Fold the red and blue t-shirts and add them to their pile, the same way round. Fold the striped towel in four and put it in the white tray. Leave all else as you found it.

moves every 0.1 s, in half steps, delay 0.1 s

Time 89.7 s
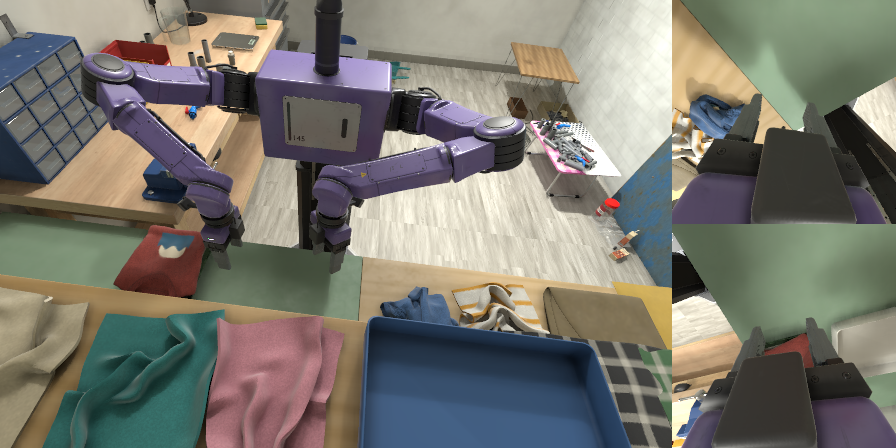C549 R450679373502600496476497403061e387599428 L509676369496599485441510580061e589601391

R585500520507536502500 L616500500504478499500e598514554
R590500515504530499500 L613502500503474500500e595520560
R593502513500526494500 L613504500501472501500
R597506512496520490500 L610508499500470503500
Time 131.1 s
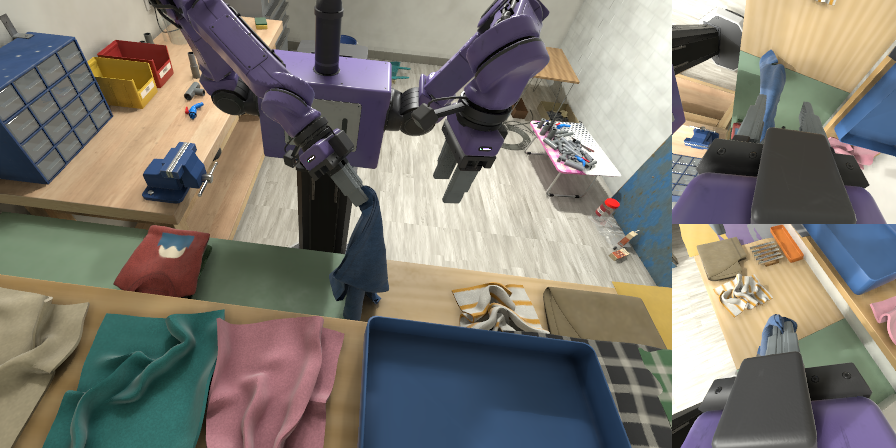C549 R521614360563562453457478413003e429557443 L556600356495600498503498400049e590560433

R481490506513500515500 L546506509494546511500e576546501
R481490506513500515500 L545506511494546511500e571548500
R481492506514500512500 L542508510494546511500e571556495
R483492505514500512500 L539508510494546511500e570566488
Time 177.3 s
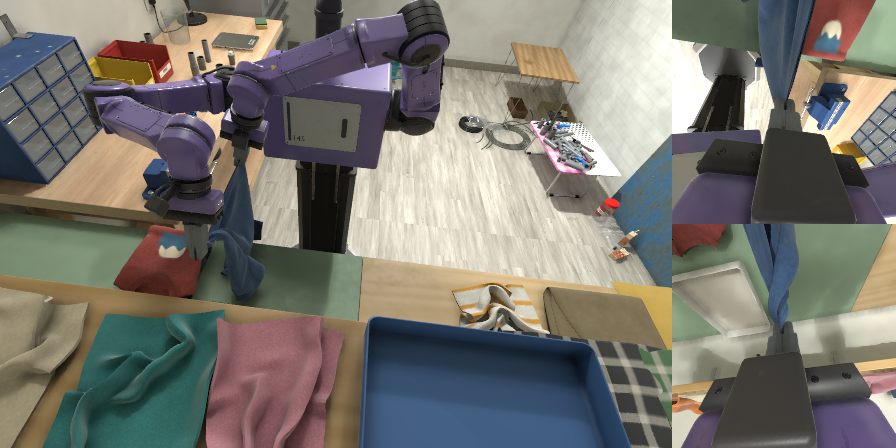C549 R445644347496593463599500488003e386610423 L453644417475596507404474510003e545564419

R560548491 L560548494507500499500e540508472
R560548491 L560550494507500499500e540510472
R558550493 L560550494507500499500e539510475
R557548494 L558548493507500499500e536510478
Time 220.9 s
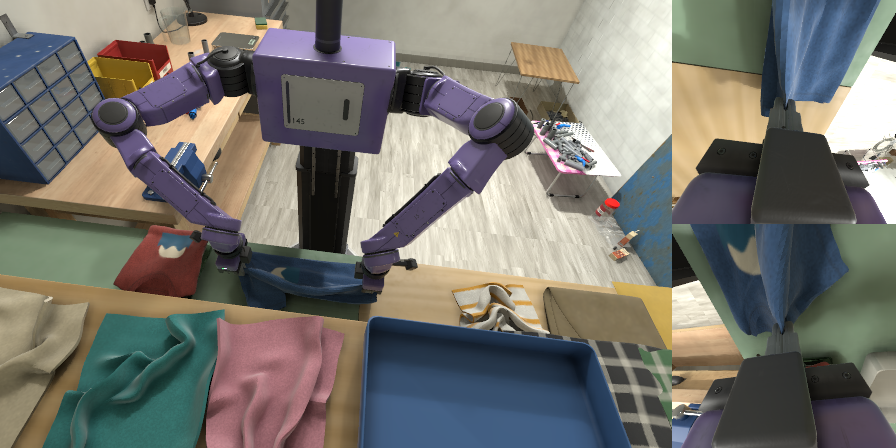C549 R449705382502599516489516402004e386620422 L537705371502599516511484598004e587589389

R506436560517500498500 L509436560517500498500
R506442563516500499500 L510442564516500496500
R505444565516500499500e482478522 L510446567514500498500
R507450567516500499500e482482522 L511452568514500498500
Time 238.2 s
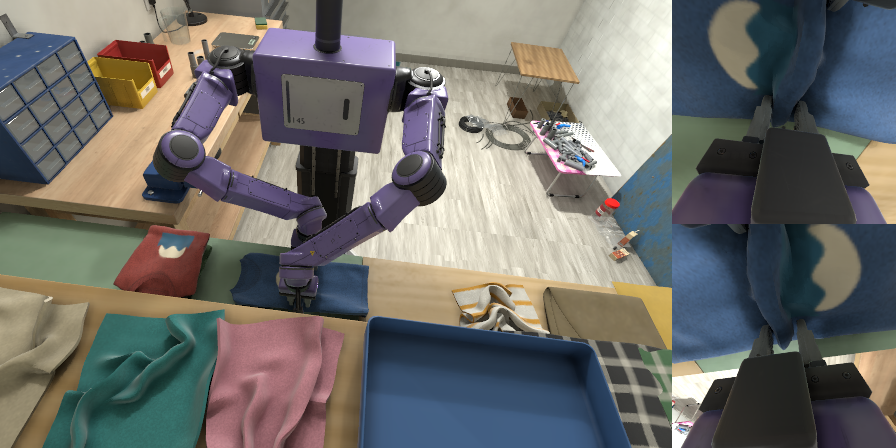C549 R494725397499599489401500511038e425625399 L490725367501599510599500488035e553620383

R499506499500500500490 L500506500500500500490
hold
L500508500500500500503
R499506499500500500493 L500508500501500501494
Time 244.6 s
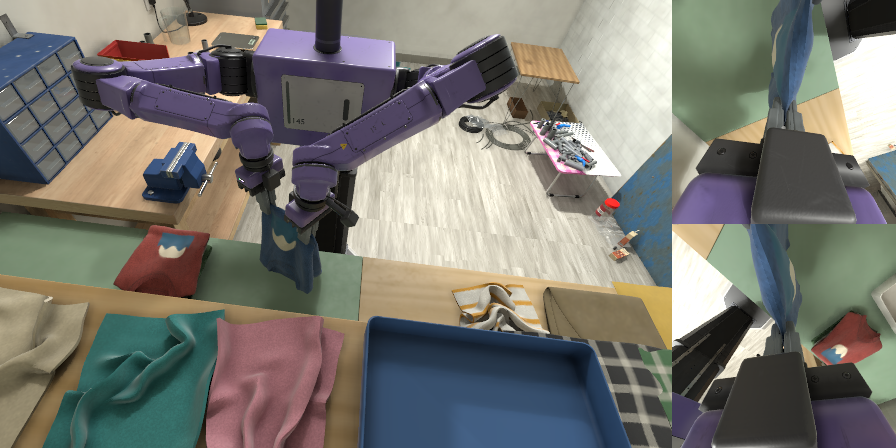C549 R471655390508599494433500426007e388597421 L495655370492599507567500574008e570568397

hold
hold
hold
hold
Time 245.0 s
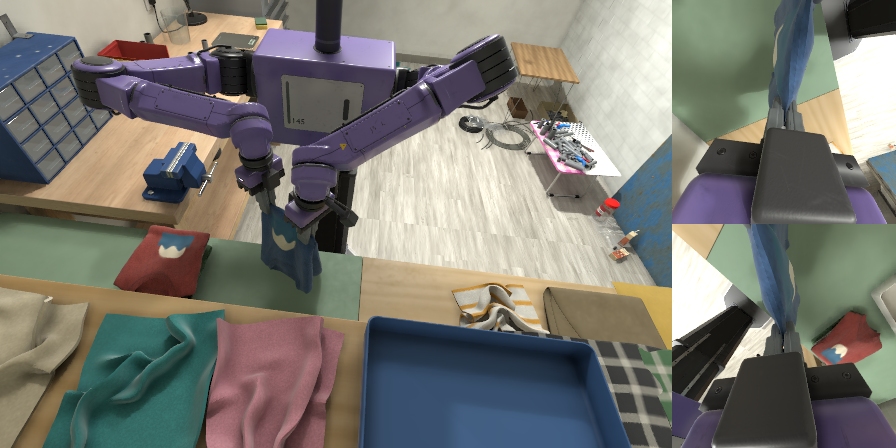C549 R471655390508599493433500426007e388597422 L495655370492599507567500574008e570568397

hold
hold
hold
hold
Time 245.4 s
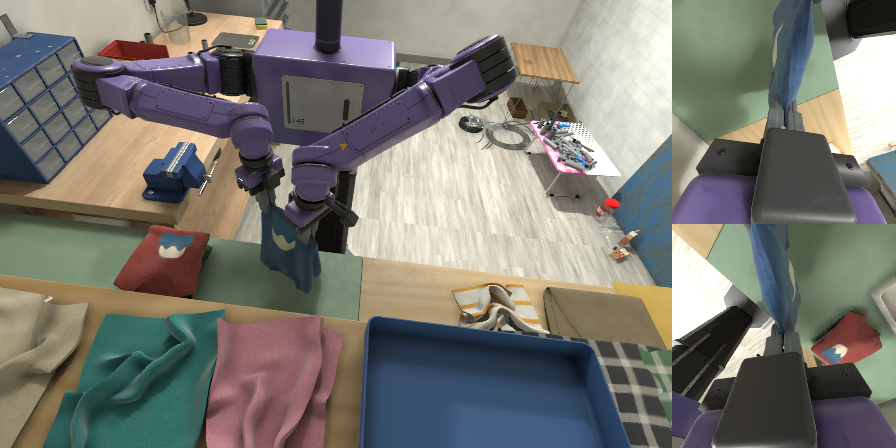C549 R471655390508599493433500426007e388597422 L495655370492599507567500574008e570568397

hold
B500500498
B500500488
B500500472
B500500456
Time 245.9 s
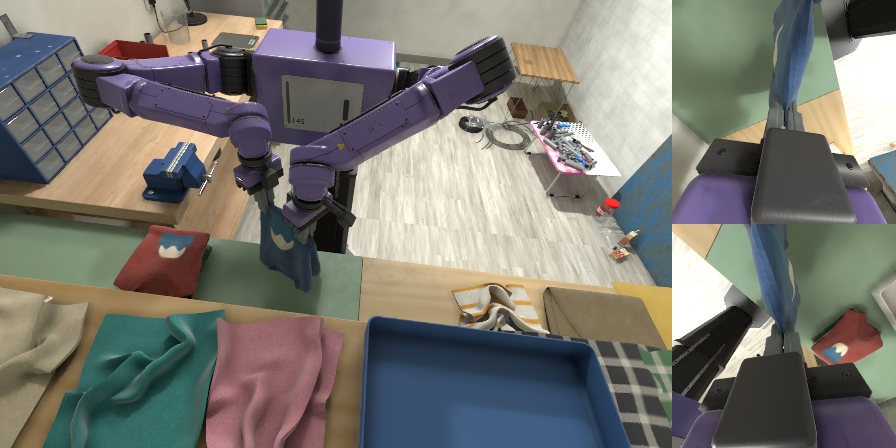C549 R469655391507600493431500427007e387597423 L492655370492599508568500573008e569568396

L494500503 B500500444
R494500503 B500500435
B500500430
B500500430
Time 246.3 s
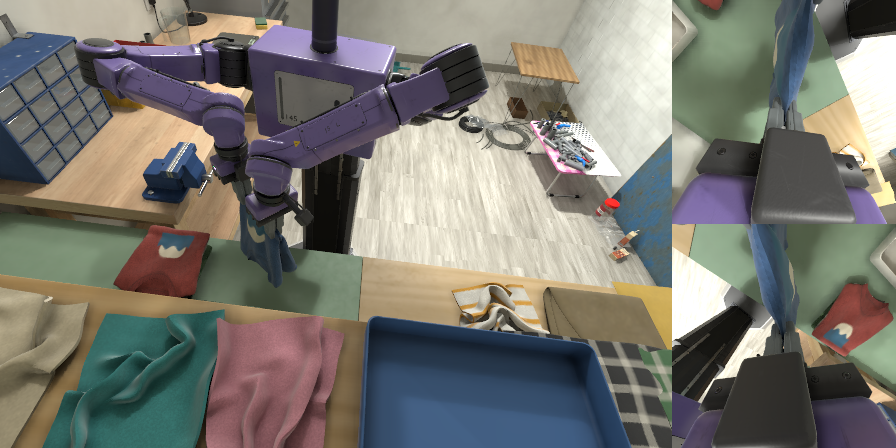C549 R454655399506599492420500440007e380597442 L473655374494599509580500560008e555568387

B500500435
B500500443
B500500454
B500500467
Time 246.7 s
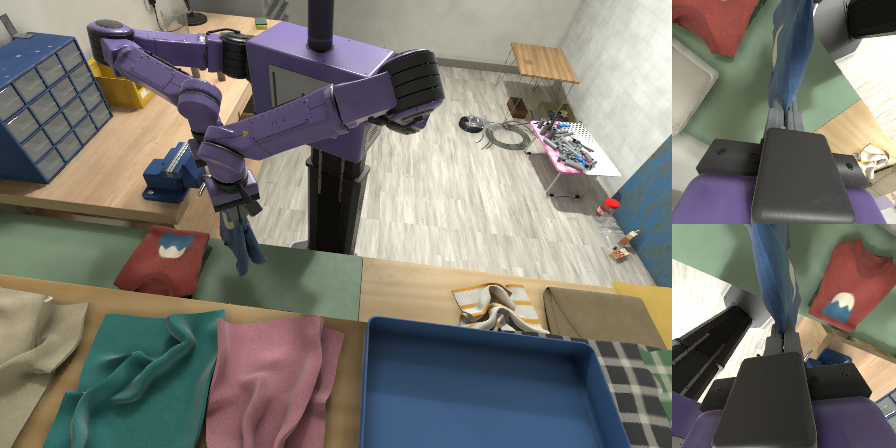C549 R440655410505599491410500456007e375597468 L454655382496599510590500544008e536568379

R503500497 B500500484
L504500499
hold
hold
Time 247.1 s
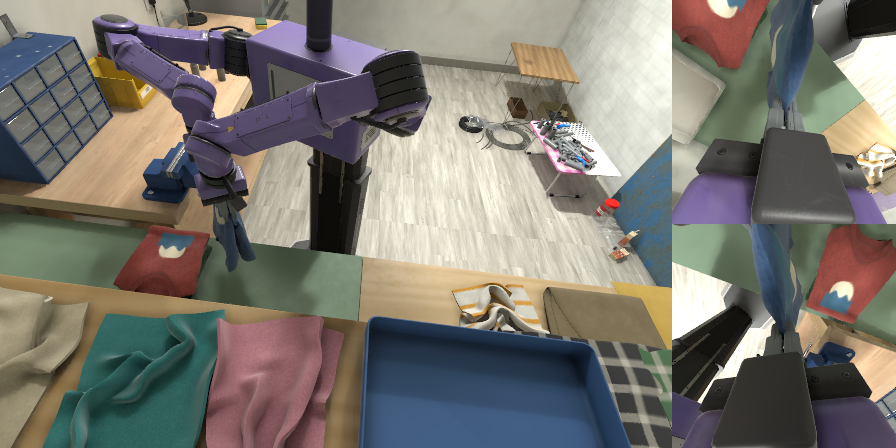C549 R437655412505599491408500460007e374597476 L450655384496599510592500540008e529568377

hold
L499498501
hold
hold
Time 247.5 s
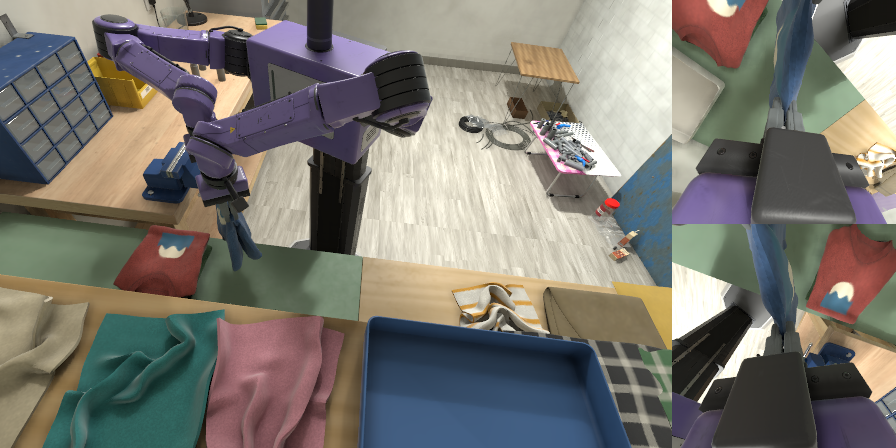C549 R437655412505599491409500460007e374597475 L450655384496599510591500540008e530567377

L501500499
hold
hold
hold
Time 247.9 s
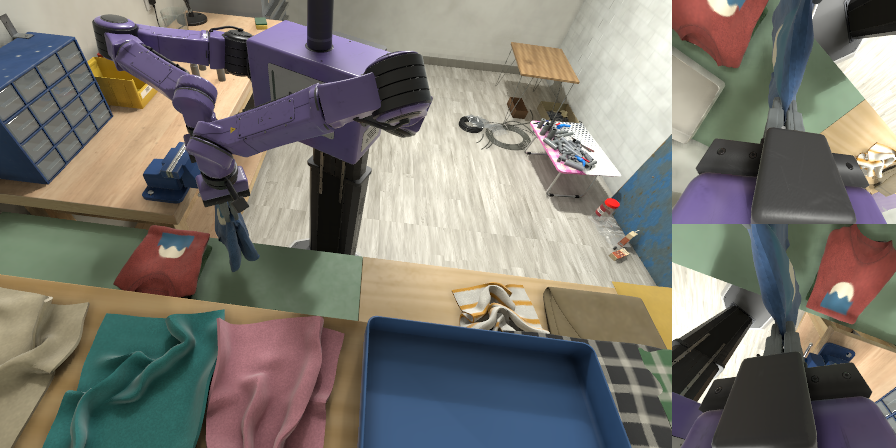C549 R437655412504599491409500460007e374597475 L450655384496599510591500540008e530567377

hold
hold
hold
hold
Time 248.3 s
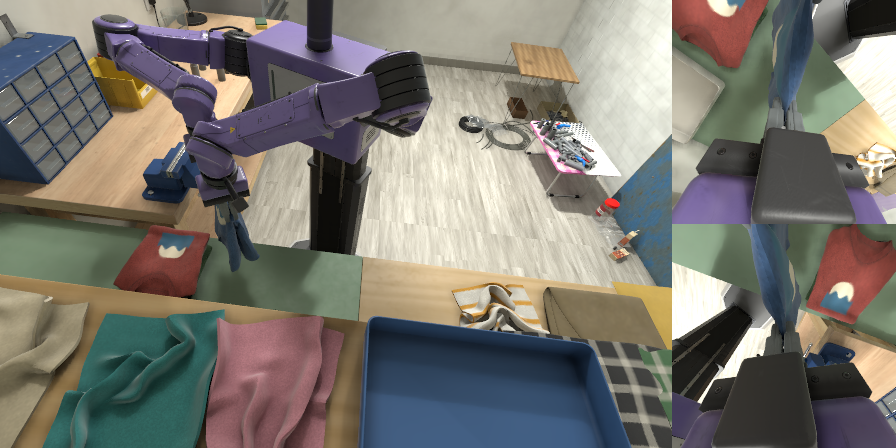C549 R437655412505599491409500460007e374597475 L450655384496599510591500540008e530568377

hold
hold
hold
hold
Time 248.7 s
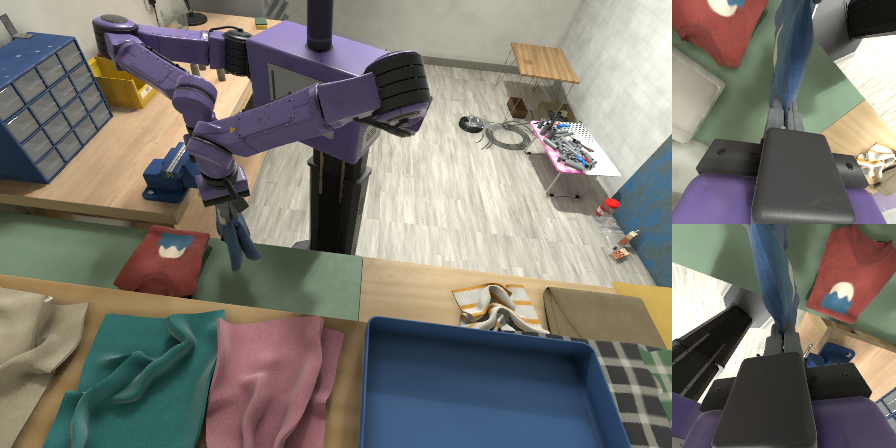C549 R437655412505599491409500460007e374597475 L450655384496599510591500540008e530568377

hold
hold
R488498492499494501500 L493498495499494501500
R473496482497488503500 L486496491498488504500
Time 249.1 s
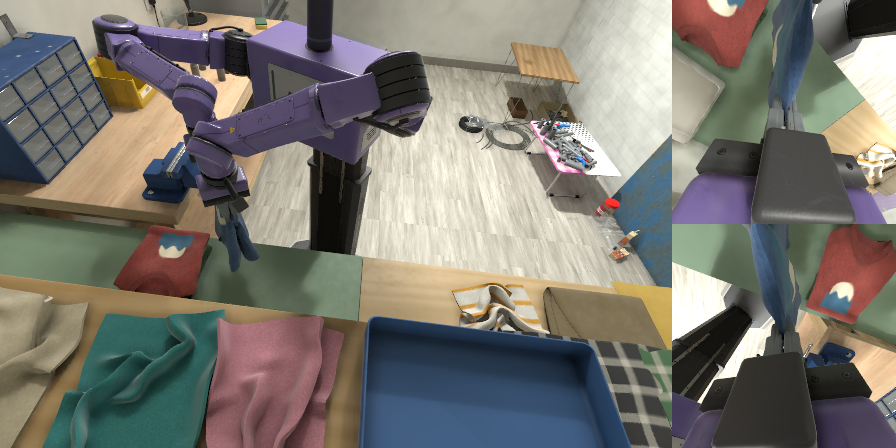C549 R437655412504599491409500459007e374597475 L450655384496599510591500541008e530567377

R456496470497480506500 L475496482497480506500
R442496461494474508500 L468496477495474507500
R435496456494470508500e495518507 L464494473495470510500
R433496453492468510500e497522503 L463496471495468510500
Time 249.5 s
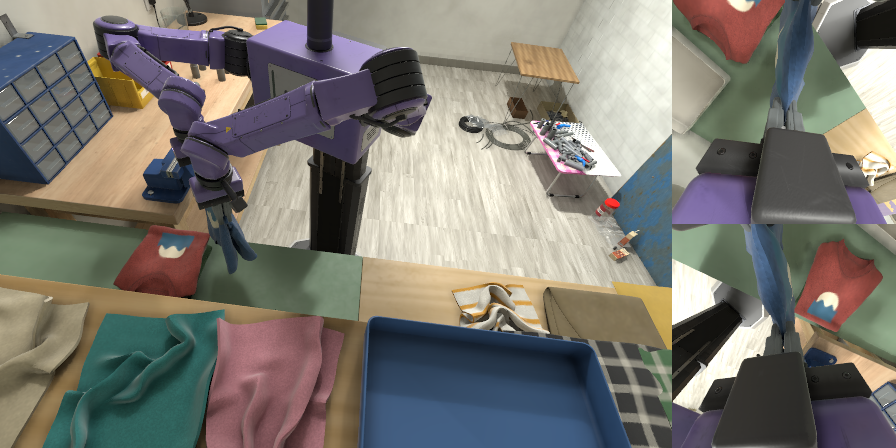C549 R430654407503599489414497448007e374598476 L446654381492599507586503552008e528567378

R434496452492468510500 L462496473494468511500
R434496452492468510500 L460496474494468511500
R434496452492468510500 L460496474494468511500
R436498450492468510500 L459496473495468510500
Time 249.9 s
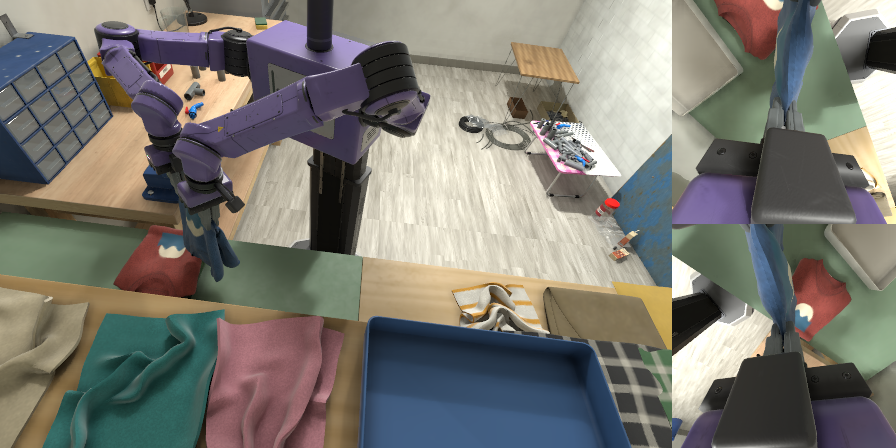C549 R418654398500599486426491433007e373602477 L439654376485599502574510567008e525566380

R434498449492468510500e500520492 L457498474495468510500
R437498449492468510500e502520487 L456498472494468508500
R437500449492470510500e500520492 L456500472491468508500
R439500448488472508500e500522492 L456498472488470508500
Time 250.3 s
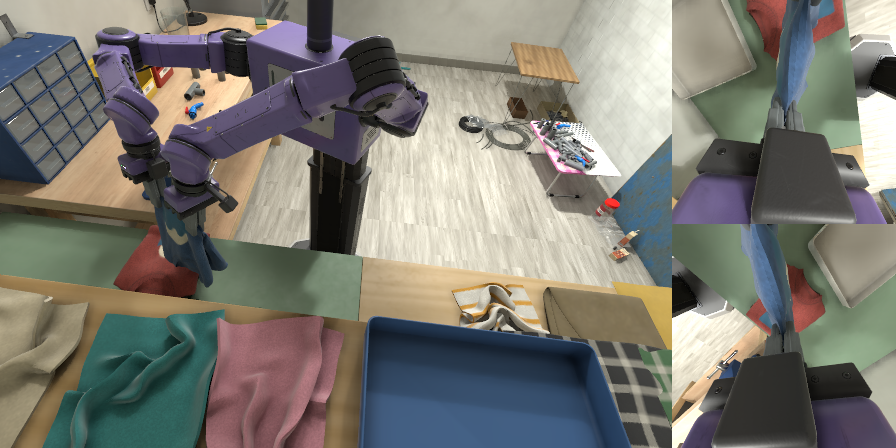C549 R406653388498598481443484420007e373605475 L431653370480598494557516580008e518566384

R439500448487472506500 L456500472488472508500
R439502448486472505500 L456500472487474506500
R440502446486472505500 L455504471487474506500
R440504443484474506500 L452504471487472506500
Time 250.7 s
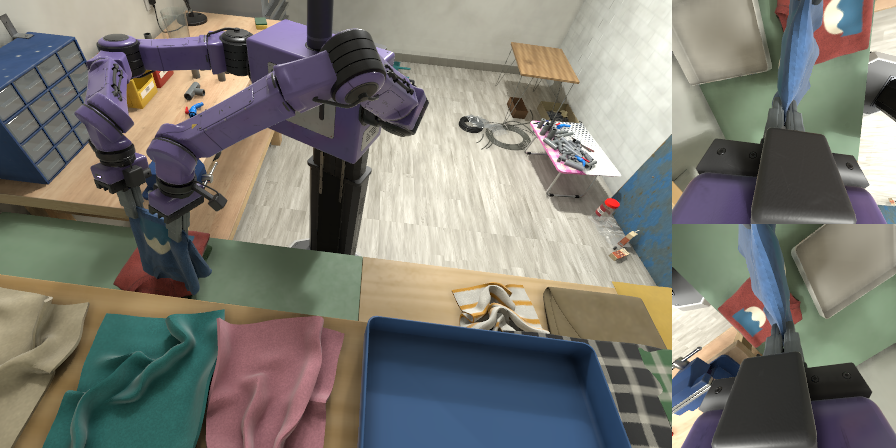C549 R395654379499597474457476413007e373608474 L423654366478596484543524587008e511566389

R440504443484474506500e504520483 L452504471487472506500
R440506443485474508500e505522482 L450506472486472505500
R442506445487474506500e510524478 L450506472486474505500
R443506444486474505500e510522475 L450506472486474505500e451540520
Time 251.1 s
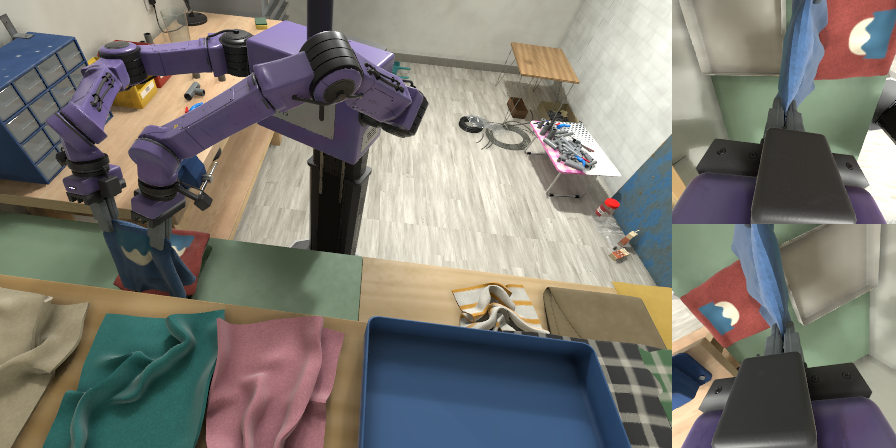C549 R385655369500594467472468409007e374612470 L415655360479594473528532591007e502571394

R447506445486474505500e510520475 L452506474488474505500e457544509
R453508451486476505500 L457508477488476505500e462550502
R464506460488482505500 L464506481490482504500e470544503
R472504469491486502500 L474504486493486504500e477534502
